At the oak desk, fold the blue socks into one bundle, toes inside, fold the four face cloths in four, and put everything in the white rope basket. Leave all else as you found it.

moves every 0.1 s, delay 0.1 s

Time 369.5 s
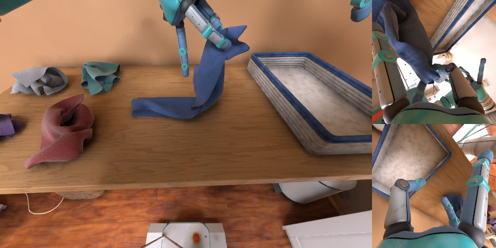C548 R563506304500600500400500500047t500470623i592500612m500530623r404500609e627466275 L515518317577560480526499596002t500503621i598500607m500489624r402500607e416502290 E500548

L493499501498493488500
L492499501498493488500
L491499500497492488500
L490499500497493489500
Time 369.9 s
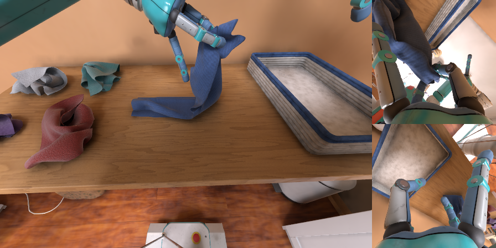C548 R562506304500600500400500500047t500470623i592500612m500530623r404500609e627466275 L512517318588545487515498599002t500503621i598500607m500489624r402500607e410511283 E500548

L491499500498494490500
L493499500499494491500
L494499500499495492500
L495499500499497494500
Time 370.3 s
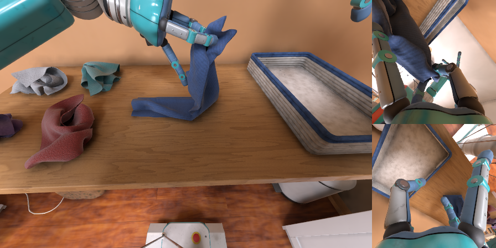C548 R563506304500600500400500500047t500470623i592500612m500530623r404500609e627466275 L509517318595531495505499600002t500504621i598500607m500489624r402500607e406518275 E500548

hold
hold
hold
L500499499
hold
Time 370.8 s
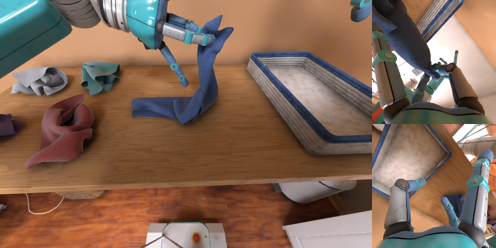C548 R562506304500600500400500500047t500470623i592500612m500530623r404500609e627466275 L508517318596527496504500600002t500504621i598500607m500489624r402500607e406520273 E500548

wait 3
L497499499500499499500
L494500499500499498500
L489502499500499496500
L486503499500498495500
L484504499500498494500
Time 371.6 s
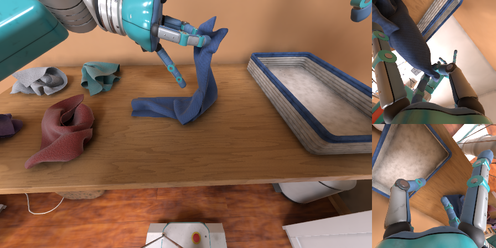C548 R563506304500600500400500500047t500470623i592500612m500530623r404500609e627466275 L505518318597524497503500600002t500504621i598500607m500489624r402500607e404522270 E500548

L485505499500498494500
L486506499500499496500
L486507499500500498500
L486508500500500498500
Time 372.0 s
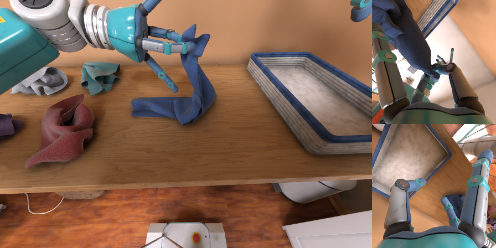C547 R563506304500600500400500500047t500470623i592500612m500530623r404500609e627466275 L499520318599517500500500600002t500504621i598500607m500489624r402500607e402526264 E500548

L488509500500500498500
L491508499
L494504499500500499500
hold
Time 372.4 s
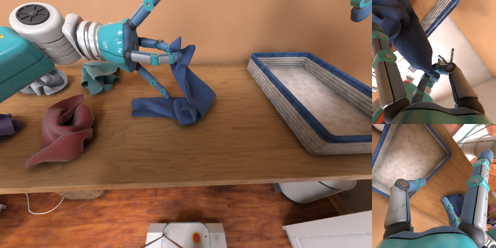C548 R563506304500600500400500500047t500470623i592500612m500530623r404500609e627466275 L494524318599514500500500600002t500504621i598500607m500489624r402500607e400528260 E500548

hold
L500499499
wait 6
Lt500503501m500504497
Lt500516501m500491500
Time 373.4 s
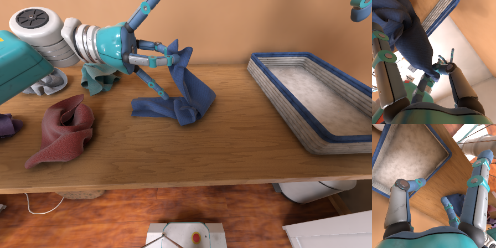C548 R563506304500600500400500500047t500470623i592500612m500530623r404500609e627466275 L493525318599514500500500600002t500504621i598500607m500489624r402500607e400528259 E500548

Lt500516501
Lt500518501m500491499
Lt500521501m500489500
Lt500517501m500488500r499500499
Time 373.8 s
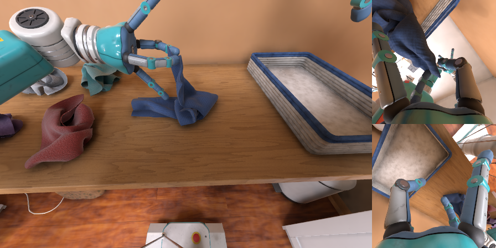C548 R563506304500600500400500500047t500470623i592500612m500530623r404500609e627466275 L493525318599514500500500600027t500522622i598500607m500482622r402500607e400528259 E500548

Lm500486501
Lm500487501
Lm500491500
hold
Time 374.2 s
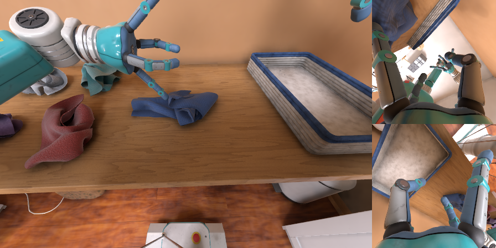C548 R563506304500600500400500500047t500470623i592500612m500530623r404500609e627466275 L493525318599514500500500600056t500536623i598500607m500467623r401500606e400528259 E500548

hold
hold
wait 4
L496497499500500503500
L491495499500501506500
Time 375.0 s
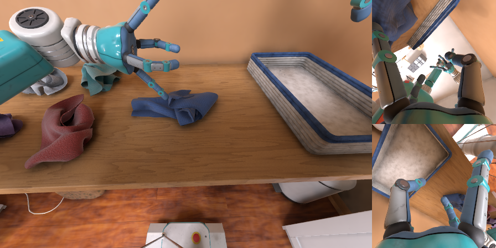C548 R563506304500600500400500500047t500470623i592500612m500530623r404500609e627466275 L493525318599514500500500600059t500536623i598500607m500464623r401500606e399527260 E500548

L487494500500502509500
L486494500501503511500e486486510
L487494499502505512500
L488496499502507513500
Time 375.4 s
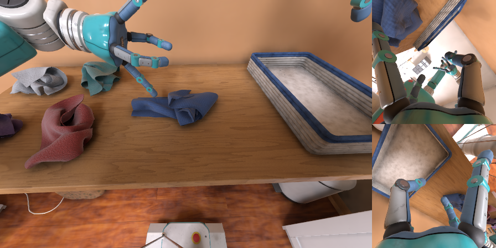C547 R563506304500600500400500500047t500470623i592500612m500530623r404500609e627466275 L487523318596528497504499600060t500536623i598500607m500464623r401500606e393521264 E500548

L490497499503508514500
L492498499504509513500
L493498500504510513500
L493498499503510513500
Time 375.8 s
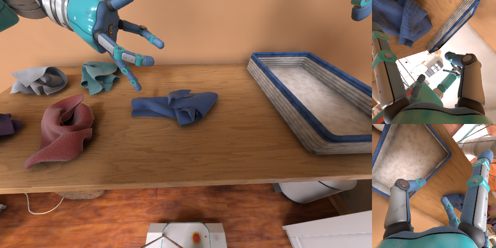C548 R563506304500600500400500500047t500470623i592500612m500530623r404500609e627466275 L483523318589545488515497599060t500536623i598500607m500464623r401500606e391514270 E500548

L494498499504509513500
L495498499504509512500
L496498499504510512500
L496498498504510513500
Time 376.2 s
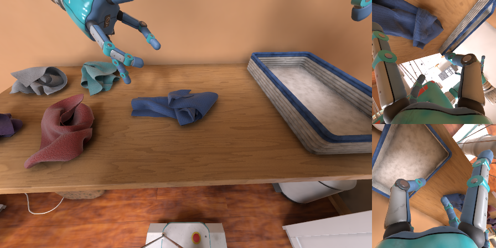C548 R563506304500600500400500500047t500470623i592500612m500530623r404500609e627466275 L480523318576562479529496595060t500536623i598500607m500464623r401500606e391506278 E500548

L497498498503509513500
L498498499503509513500
L499498499504510512500
L499498498505510511500
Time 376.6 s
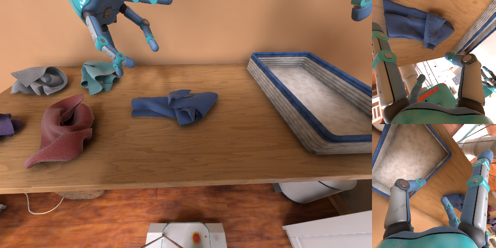C548 R562506304500600500400500500047t500470623i592500612m500530623r404500609e627466275 L478523318559576473543498590060t500536623i598500607m500464623r401500606e395498285 E500548

L499499498506512508500
L499499499507513506500
L499499499508513505500
L498499498508514505500
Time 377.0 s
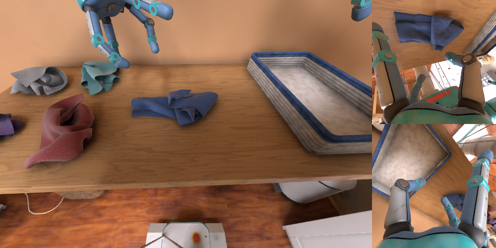C548 R562506304500600500400500500047t500470623i592500612m500530623r404500609e627466275 L477523317542586471561497579060t500536623i598500607m500464623r401500606e399491290 E500548

L499500498508514504500
L499500498508513504500
L499500499508513505500
L499501499508513505500
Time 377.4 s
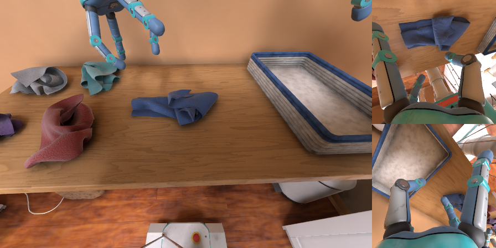C548 R562506304500600500400500500047t500470623i592500612m500530623r404500609e627466275 L476524317532591474575493566060t500536623i598500607m500464623r401500606e401489292 E500548

L500501498508513505500
L500501498508514504500
L500502498508514504500
L499502499508513505500
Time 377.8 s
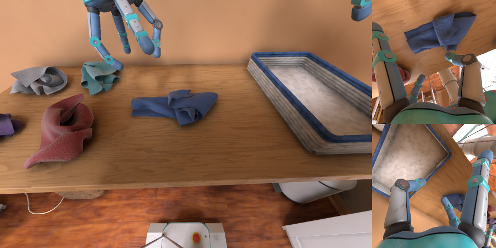C548 R563506304500600500400500500047t500470623i592500612m500530623r404500609e627466275 L476525317520596480587492549060t500536623i598500607m500464623r401500606e403486293 E500548

L499502498507513505500
L500501498507513505500
L500502499508513505500
L500502498508513504500
